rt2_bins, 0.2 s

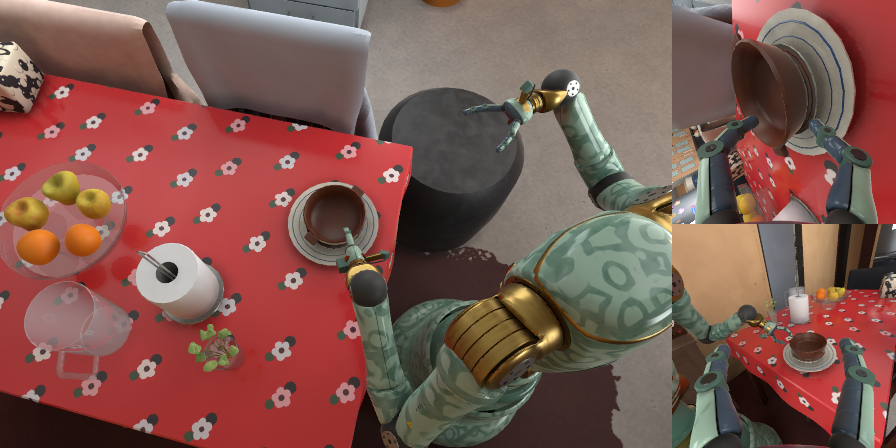R 350 -87 264, 4 100 -7, 100 -5 -9, 83, tips 0 -50 96, 0 49 97. L 350 206 82, 74 -21 -64, -60 25 -76, 40, tips 0 25 96, 0 -25 97. Camera 80 382 959, 33 -19 -92, -52 -85 -1

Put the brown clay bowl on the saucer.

0 128 128 128 128 128 128 0 128 128 128 128 128 128 123 142 151 126 123 128 134 128 128 128 128 128 128
